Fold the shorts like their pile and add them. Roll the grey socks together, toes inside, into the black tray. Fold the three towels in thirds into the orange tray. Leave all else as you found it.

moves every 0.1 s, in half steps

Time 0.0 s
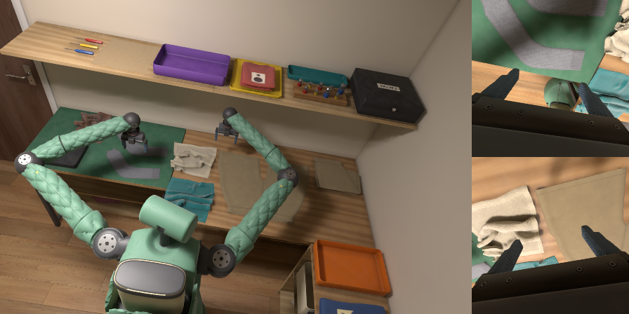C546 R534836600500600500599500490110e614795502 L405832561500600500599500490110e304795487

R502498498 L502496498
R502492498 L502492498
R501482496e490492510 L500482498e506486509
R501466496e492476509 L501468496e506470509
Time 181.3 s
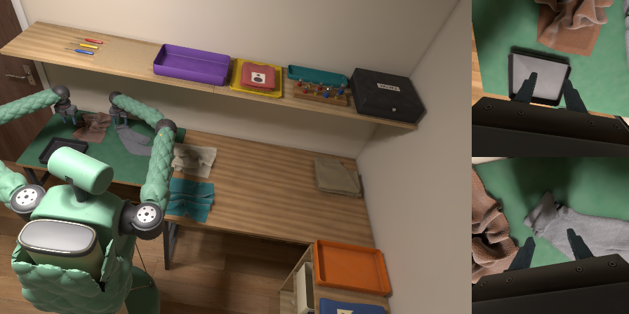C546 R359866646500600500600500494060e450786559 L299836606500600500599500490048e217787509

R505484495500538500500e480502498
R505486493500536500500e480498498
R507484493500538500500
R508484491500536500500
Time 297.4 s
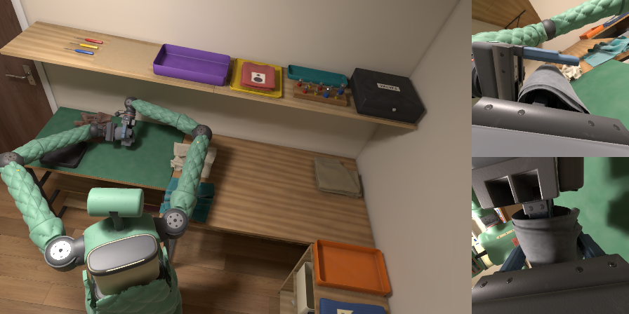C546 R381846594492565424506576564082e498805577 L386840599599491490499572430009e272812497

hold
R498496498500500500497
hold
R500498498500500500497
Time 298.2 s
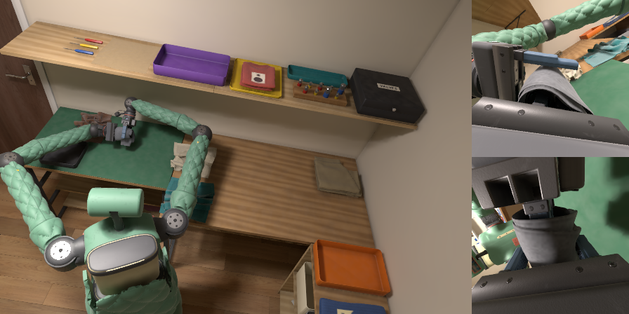C546 R381846594492564424506577564070e498806577 L386840599599491490499572430009e272812497

hold
R498496498500500500497
hold
R501498496502500500497
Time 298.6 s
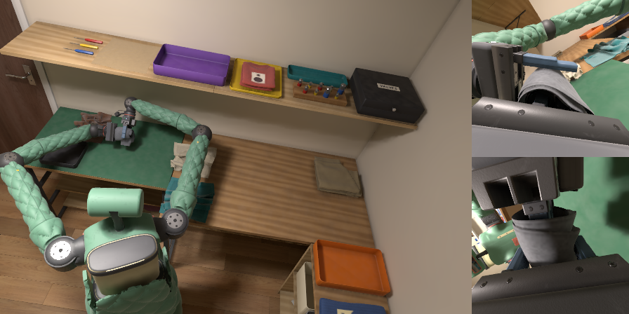C546 R381846594492564424507577564064e498806577 L386840599599491490499572430009e272812497

hold
R498496498500500500497
R498496498
R498496498500500500497
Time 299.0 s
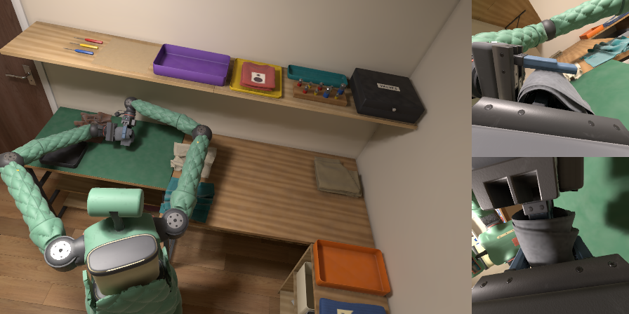C546 R381846594492564424507577564059e498806577 L386840599599491490499572430009e272811497

hold
R498496498500500500497
hold
R501498496500500500497
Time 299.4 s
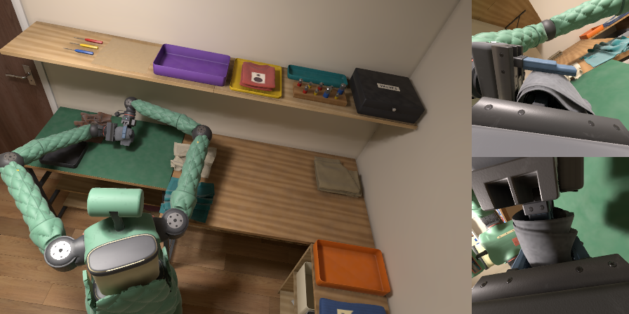C546 R381846594492564424507577564053e498806577 L386840599599491490499572430009e272811497

hold
hold
R498496498
Re481502505
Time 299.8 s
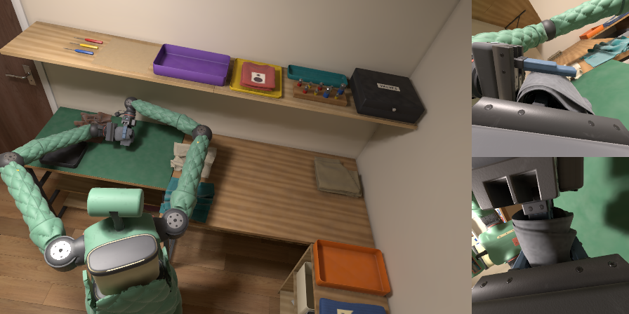C546 R381846594492564424506577564050e498806577 L386840599599491490499572430009e272811497

hold
hold
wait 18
L498498498
L496498499
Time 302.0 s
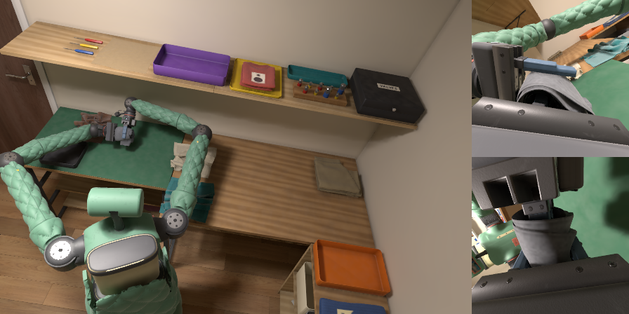C546 R381846594492564424507577564050e498805577 L386840599599491490499572430009e272811497

L492498499
L490498498
L488498498
L488496498
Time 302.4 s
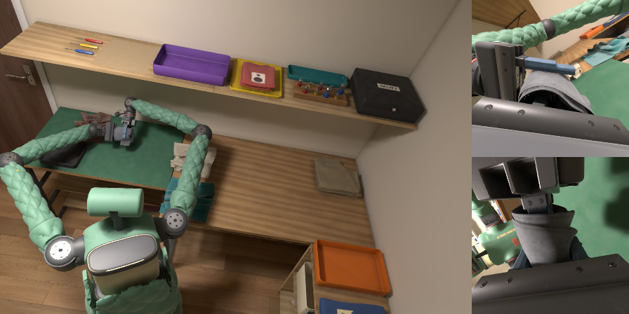C546 R381846594492564424507577564050e498805577 L384841600599491490499572430009e271812497

L490496498
L494498499
L496498499
hold
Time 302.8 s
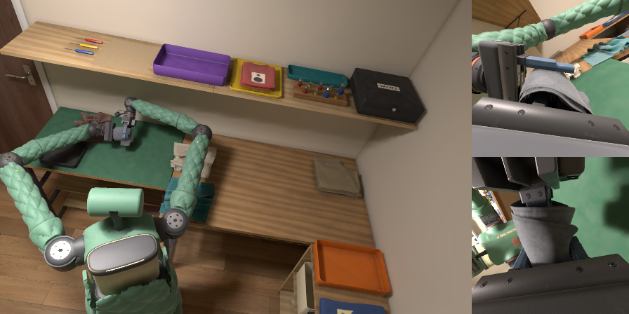C546 R381846594492564424506577564050e498805577 L383841600599491490499572430009e271812497

hold
hold
hold
hold
L496498497
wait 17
R498496498500500500497 L498496498500500500507
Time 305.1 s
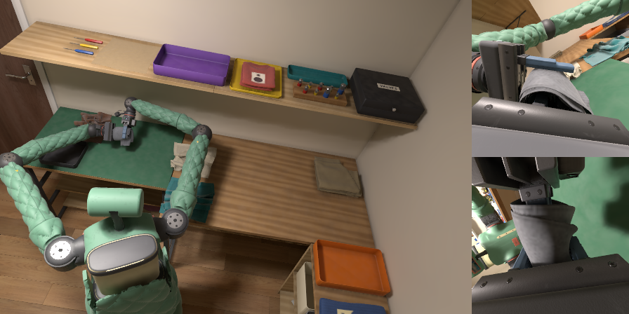C546 R381846594492564424506577564050e498805577 L383841600599491490499572430009e271812497

hold
R501496496500500500497
hold
R498496498500500500497
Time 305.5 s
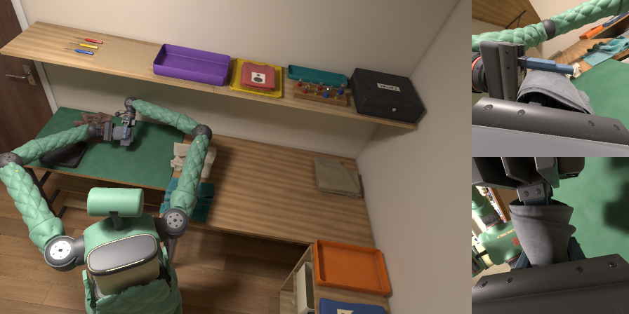C546 R381846594492564424506577564045e498805577 L383841600599491490499571430015e271812497

R498496498
R499496496502500500497 L498498498
hold
hold
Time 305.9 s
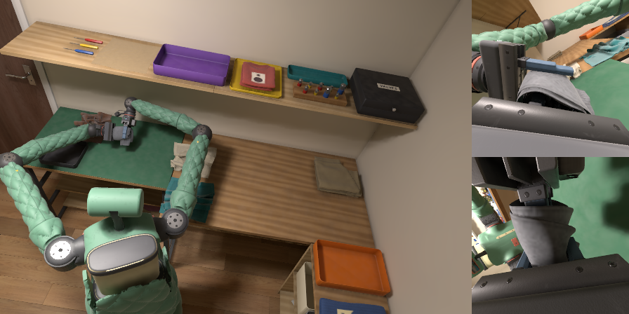C546 R381846594492565424506576564042e498805577 L383841600599491490499571430015e271812497

hold
hold
L498496498
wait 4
L494498497
L490500498
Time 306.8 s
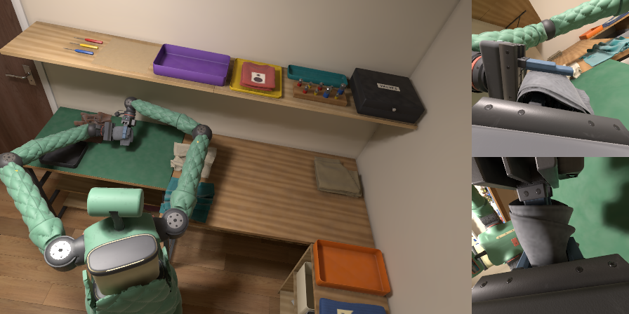C546 R380846594492565424506576564041e498805577 L382840600599491490499571430015e271812497

L488500500
R500498498 L486500499
L488500500
hold
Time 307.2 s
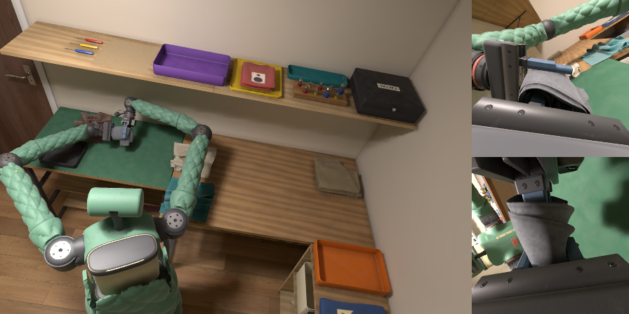C546 R380846594492565424506576564041e498805577 L381841600599491490499571430015e270812496

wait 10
R503496496500500500515
hold
hold
R498496498 L498496498
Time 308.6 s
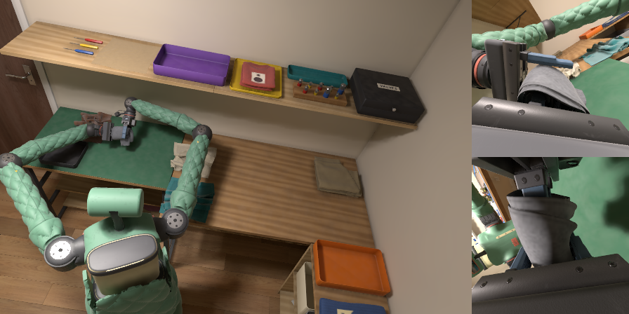C546 R381846594492565424506576564056e498805577 L380841600599491490499571430016e270812496

R500496498
R509496496
R515496495
R517496495
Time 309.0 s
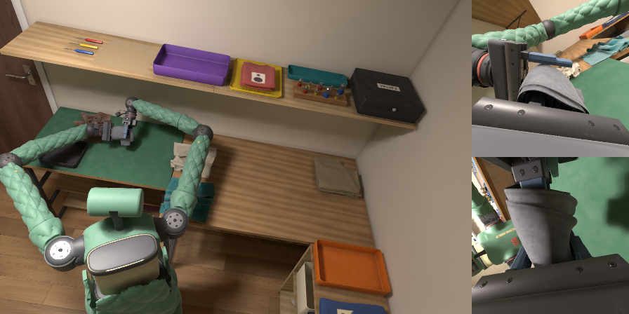C546 R383846594492565424506576564056e500805577 L380841600599491490499571430016e270812496

R513496496
hold
R502496498
hold
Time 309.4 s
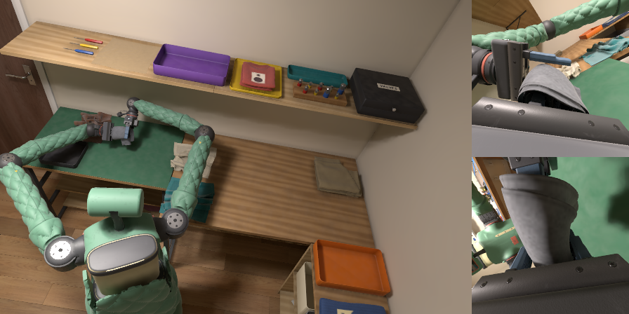C546 R384846594492565424506576564056e502805576 L380841600599491490499571430016e270812496

hold
hold
R498498498498500500495
hold
hold
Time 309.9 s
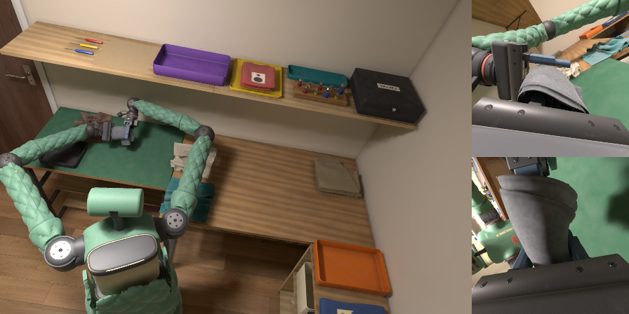C546 R384846594492564423506577564051e501806577 L380841600599491490499571430016e270812496

R499496496502500500495
hold
R498496498500500500495
hold
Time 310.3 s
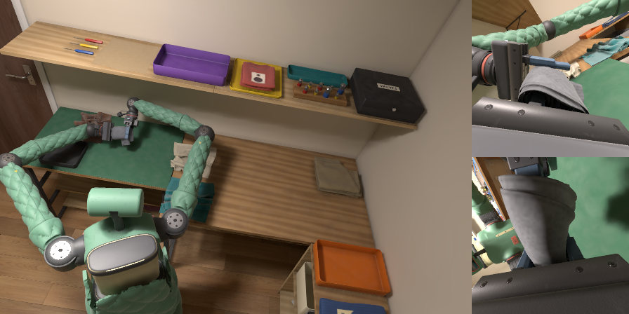C546 R384846594492564424506577564041e502806576 L380841600599491490499572430016e270812496

R498496498500500498495
hold
R501496496500500500495
R501496496
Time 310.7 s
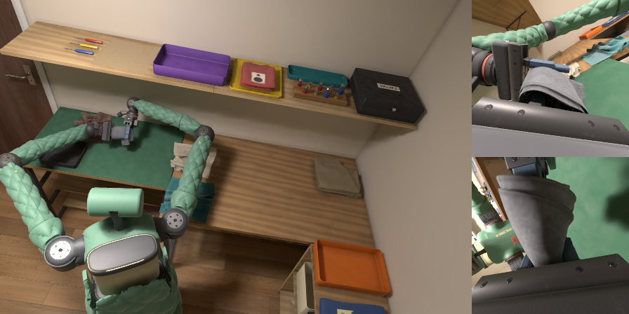C546 R385846594492564424507577564032e501806576 L380841600599491490499571430015e270812496

R499496496500500500495
hold
R496494497500500500495
hold
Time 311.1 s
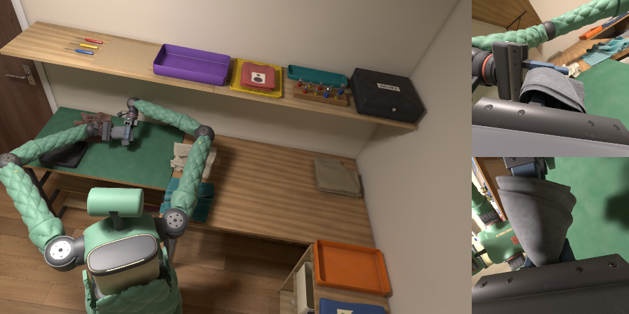C546 R385846594492564424507577564025e501806576 L380841600599491489499571430015e270812496

R499494496500500502495
hold
R497496495500500500495
hold
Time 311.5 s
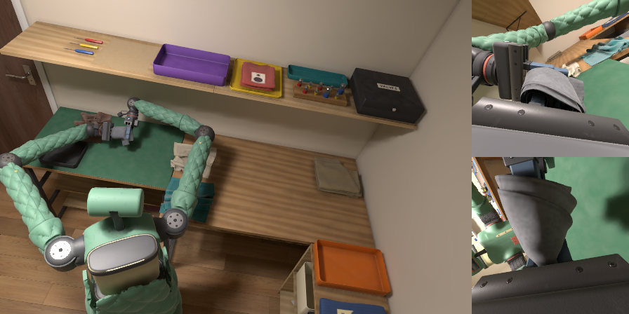C546 R385846594492564424507577564019e502806576 L380841600599491489499571430015e270812496

R497494495500498500495
hold
R497494495500500502495
hold
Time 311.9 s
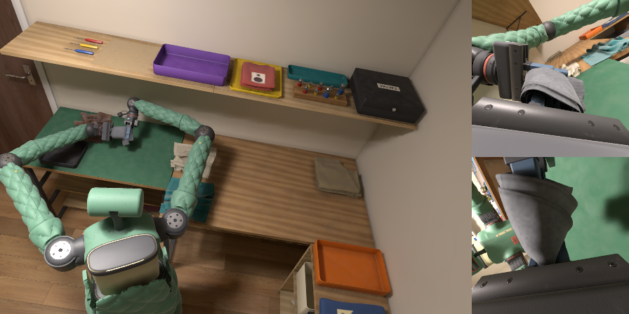C546 R385846594492564424507577564014e502806576 L380841600599491490499571430015e270812496

R497496495500500500495
hold
hold
hold
R494494497500500502496
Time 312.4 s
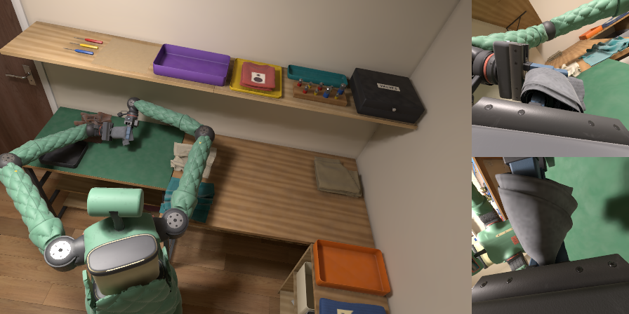C546 R385846594492564424507576564012e502806576 L380841600599491490499571430015e270812496

hold
R497496495500500502504
hold
R497494495500498500500
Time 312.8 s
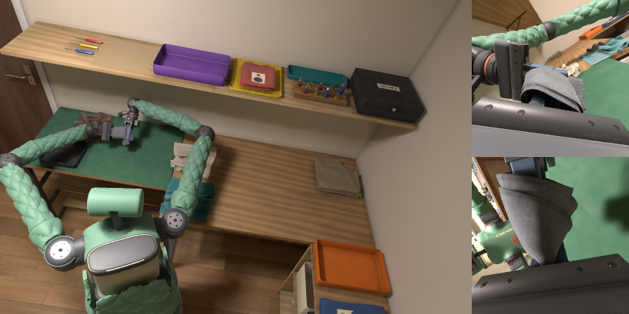C546 R385846594492564424507577564011e502806576 L380841600599491490499571430015e270812496

R495494495500498500504e477498504
Re479502504
hold
R496496497
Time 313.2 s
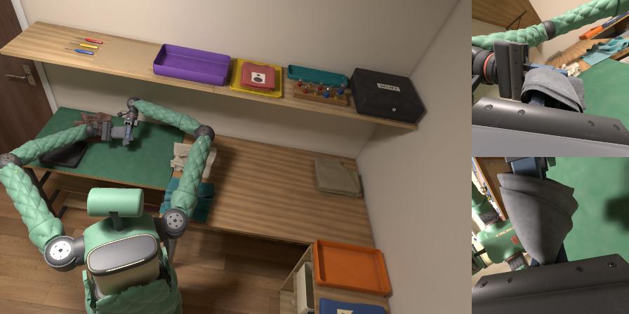C546 R385846594492564424507577564010e502805576 L379841600599491490499571430015e270812496

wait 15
L505498497
L502498498
L498498498
L496498497
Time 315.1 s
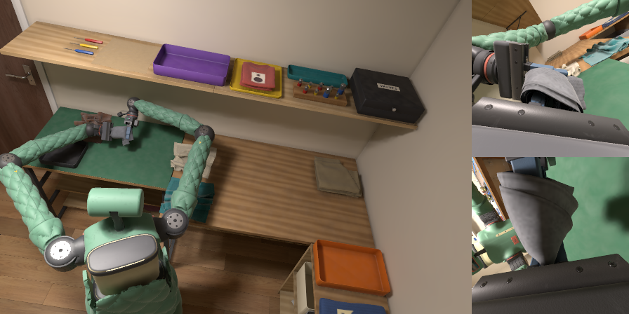C546 R385846594492564424507577564010e501805576 L379841600599491490499571430016e270812496

L492500499
L490500498
L488498498
L486498499
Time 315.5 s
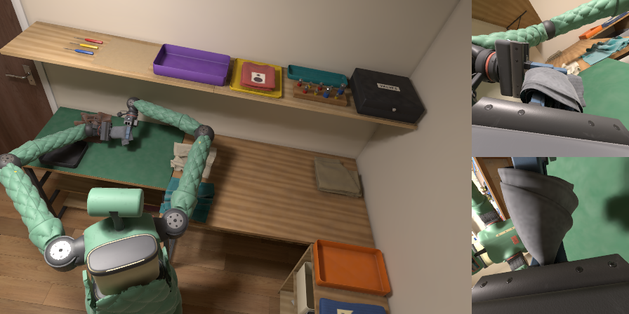C546 R384846594492564424506577564010e501805576 L378841600599491490499571430016e269813495

L488498500
L490498498
R500498498500500500504 L493498497
L494498497
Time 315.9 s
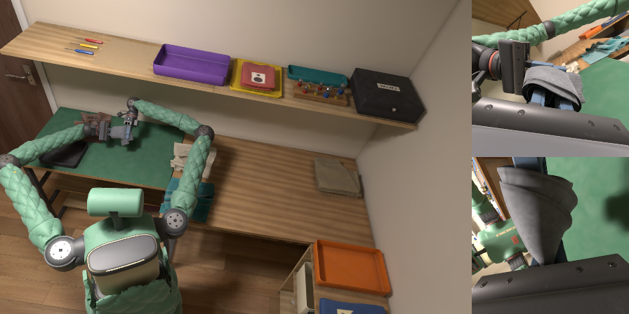C546 R384846594492564424506577564009e501805576 L375841601599491490499571430016e268813495

R499496496 L496496497
hold
L498496498
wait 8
L496496497
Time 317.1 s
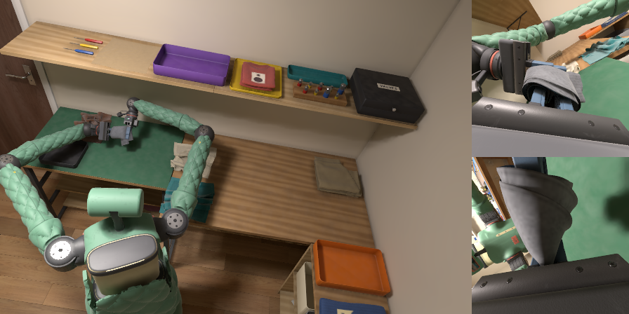C546 R384846593492564424506577564009e501805576 L375841601599491490499571430016e268813495

L492498499
L488498500
L482498499
L478498498
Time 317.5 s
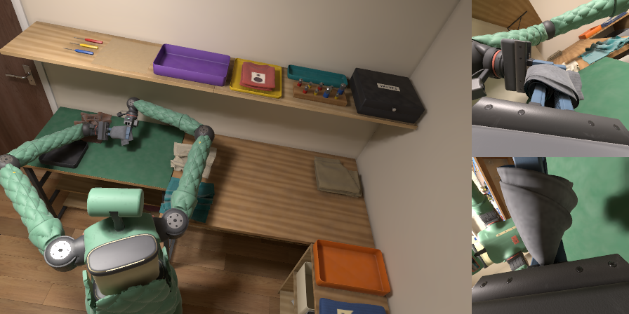C546 R384846593492564424506577564009e501805576 L373842601599491490499571430016e268813494

L476500500e505508507
L476498500
L476498500
L476500500
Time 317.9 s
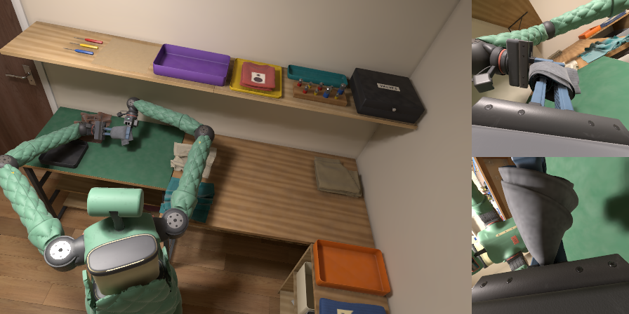C546 R384846593492564424506577564009e501805576 L367842601599491490499572430016e267813493

L476500500
L476500500
L475500501
L476498500
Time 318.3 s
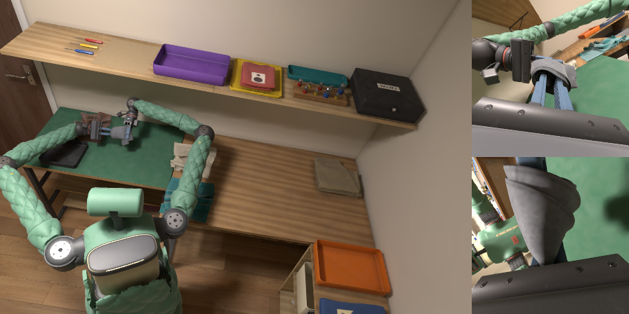C546 R384846593492564424506577564009e501805576 L362843602599491490499571430016e265814492

L476498500
L478498500
L482498501
L486498497
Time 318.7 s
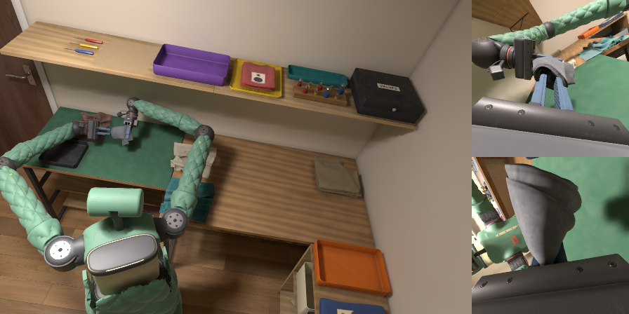C546 R384846593492564424506577564009e501805576 L358843602599491490499571430016e264815491

L490498498
hold
hold
hold
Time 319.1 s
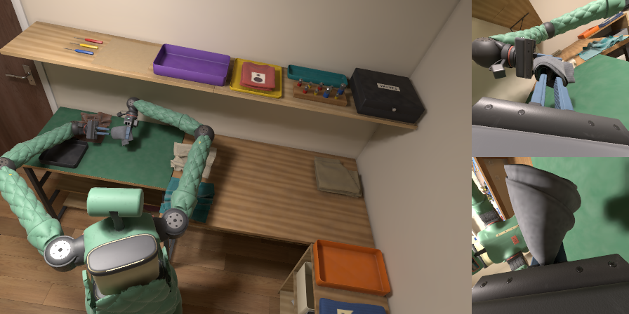C546 R384846593492564424506577564009e501805576 L356843603599491490499572430016e264815491

hold
L501496496
hold
hold
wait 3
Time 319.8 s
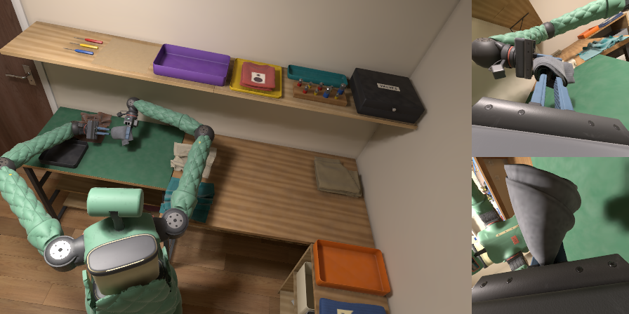C546 R384846593492564424506577564009e501805576 L356843602599491490499572430016e264815491

L496494497498500500500
L488492498492500500500
L476486500485500503500
L467482500478500506500e509484506
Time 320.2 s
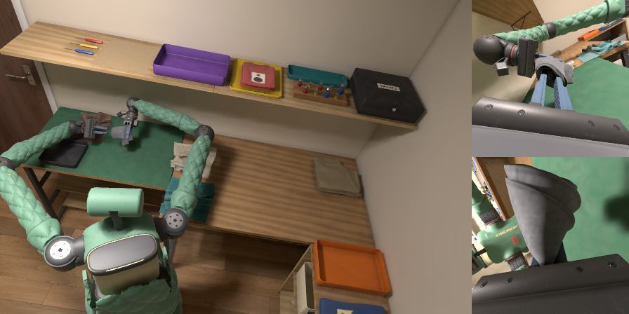C546 R384846593492564424506577564009e501805576 L353841603599492490498565424016e264814490

R500496498 L459478500472500507500
L453474501468500508500
L449474501466498510500
L453476499468498508500
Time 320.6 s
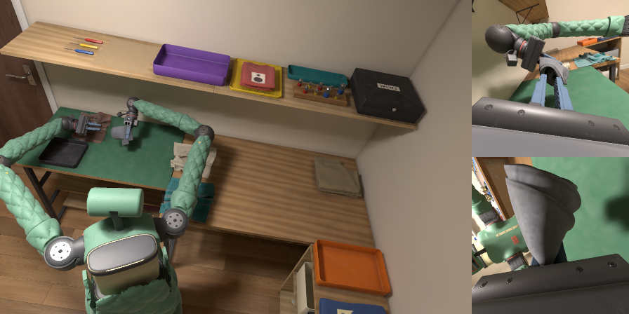C546 R384846593492564424506577564009e501805576 L343837603600496493496545411016e263806487

L453476499468500508500
L451474501466500508500
L453476501466498510500e515480509
L455478502468496510500e515478507
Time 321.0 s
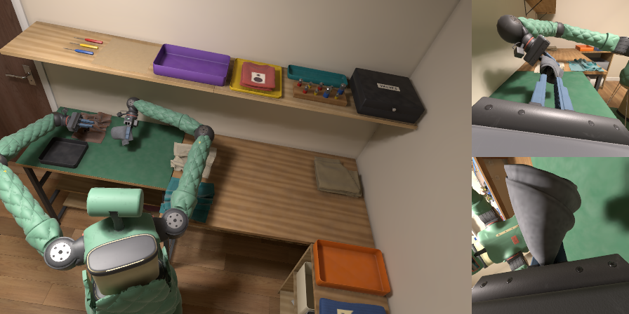C546 R384846594492564424506577564009e501805576 L332832604600501495494521402016e263800484

L455474502468494508500
L457476502470492509500
L455478502470492511500
L455476502470492511500
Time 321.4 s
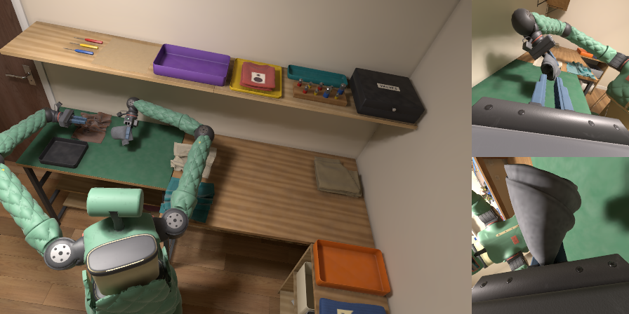C546 R384846593492564424506577564009e501805576 L322828605600507499500497400016e264793481

L455476502468492510500
L457476500468492510500
L459478500468492510500
L461478501470492509500e523488521
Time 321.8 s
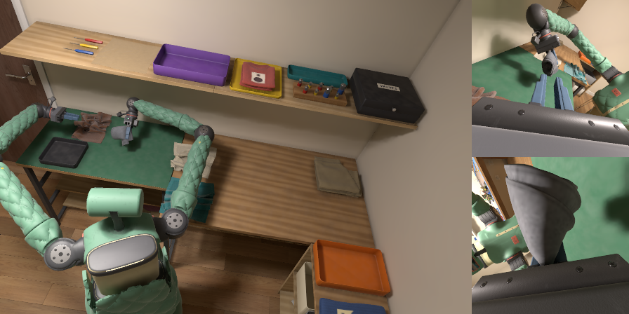C546 R384846593492564424506577564009e501805576 L312824606599515503507473404016e265787479

L463480501472494509500
L469482500476494508500
L478488500483496505500
L486492497489498504500
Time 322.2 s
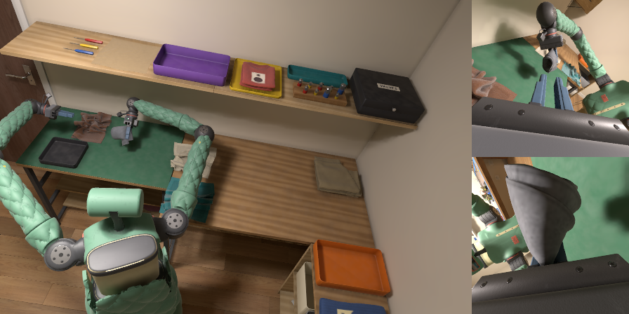C546 R384846593492564424506577564009e501805576 L306821606598520504512458410016e268782480

hold
hold
hold
L500496498
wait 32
L502496498500498498500
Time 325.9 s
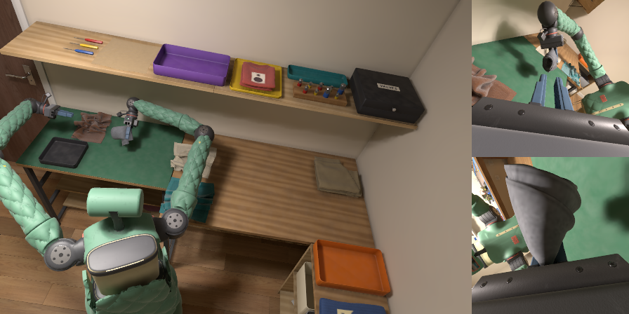C546 R384846593492564424506577564009e501805576 L306821606598521504512457411016e268782480

L507492505501496494500
L512486514504490491500
L518480524505484485500
L520472532504478476500
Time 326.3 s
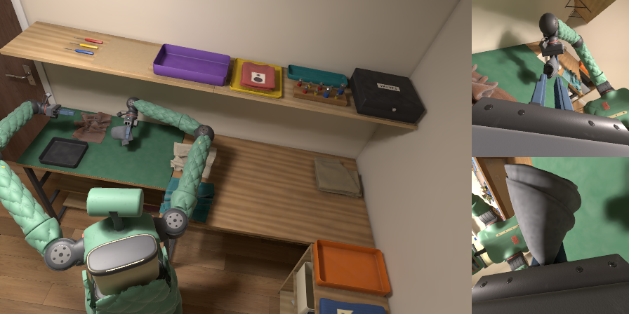C546 R384846593492564424506577564009e501805576 L308818610598514511516458411016e266783479

L521466543504474470500
L519460550502468468500
L512456553499464463500
L504454554495460460500
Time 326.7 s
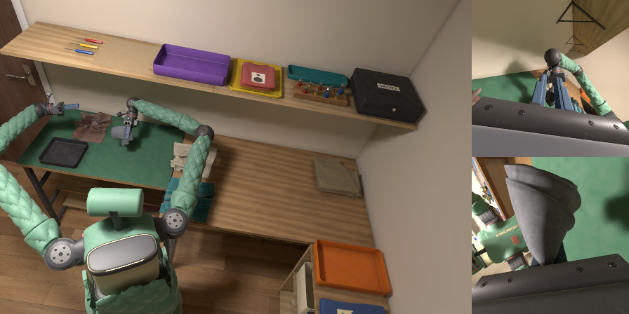C546 R384846593492564424506577564009e501805576 L312811621594490533525454415016e262788477

L496460554489458459500e485536503
L486464550483458458500e486534501
L481474545477462459500e484540501
L477486538473464460500
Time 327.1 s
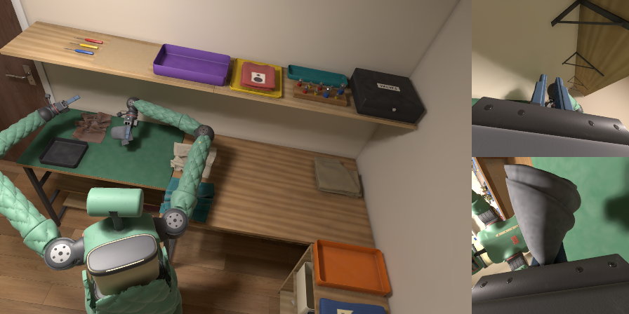C546 R384846593492564424506577564009e501805576 L310804632573470561532436430016e257794474

L476494532469468462500
L479506525468474465500
L485512515467478471500e488534500
L493518507468484476500
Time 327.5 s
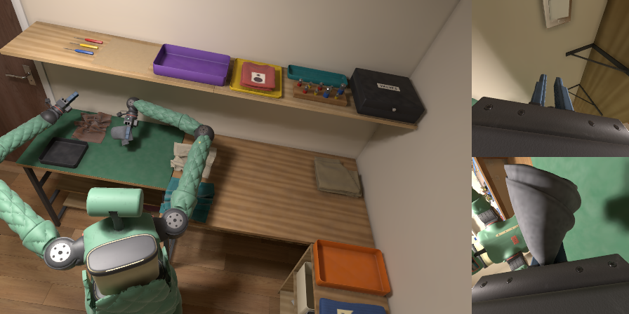C546 R384846593492564424506577564009e501805576 L305805638551472581525414455016e253800470

L496520501471488478500
L500518498475490481500
L503514496482494486500e499520508
L503508496487498492500e502516511
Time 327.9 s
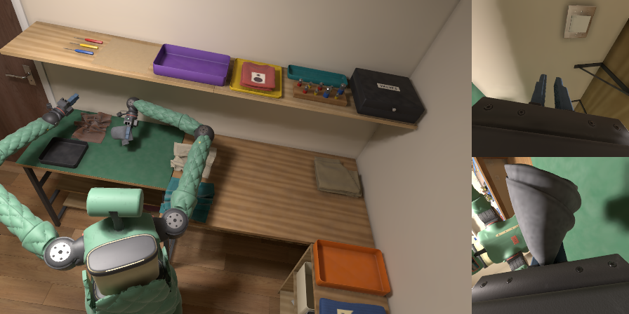C546 R384846593492564424506577564009e501805576 L304809639541481589514405473016e250803467

Le506508513
L503498496
hold
hold
